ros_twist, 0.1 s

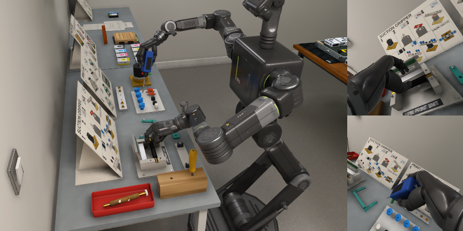R 406 -431 283, 22 32 -92, 94 17 28, 36, tips 16 20 124, 24 71 125, 7 71 125, -10 43 56, -22 42 51. L 452 -17 101, 39 -14 -91, -92 -2 -39, 28, tips 15 -26 124, 24 -69 125, 7 -69 125, -10 -40 65, -21 -39 59. Base. Camera 643 1067 964, -21 -81 -55, -97 24 2

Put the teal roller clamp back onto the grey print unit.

right_twist: {linear: {x: 0.000, y: 0.000, z: 0.000}, angular: {x: 0.00, y: 0.00, z: 0.00}}
right_gripper: {position: 0.021}
right_thumb: {thumb_x: 0.000, thumb_y: 0.000, thumb_z: 0.000}
right_index: {index_x: 0.000, index_y: 0.000, index_z: 0.000}
right_middle: {middle_x: 0.000, middle_y: 0.000, middle_z: 0.000}
right_ring: {ring_x: 0.000, ring_y: 0.000, ring_z: 0.000}
right_little: {little_x: 0.000, little_y: 0.000, little_z: 0.000}
left_twist: {linear: {x: -0.042, y: -0.194, z: 0.048}, angular: {x: -0.01, y: 0.42, z: -0.23}}
left_gripper: {position: 0.022}
left_thumb: {thumb_x: 0.013, thumb_y: -0.063, thumb_z: -0.012}
left_index: {index_x: -0.012, index_y: 0.036, index_z: 0.000}
left_middle: {middle_x: 0.000, middle_y: 0.032, middle_z: -0.012}
left_ring: {ring_x: 0.000, ring_y: -0.009, ring_z: -0.009}
left_little: {little_x: -0.002, little_y: 0.002, little_z: -0.017}
cmd_vel: {linear: {x: 0.000, y: 0.000}, angular: {z: 0.00}}
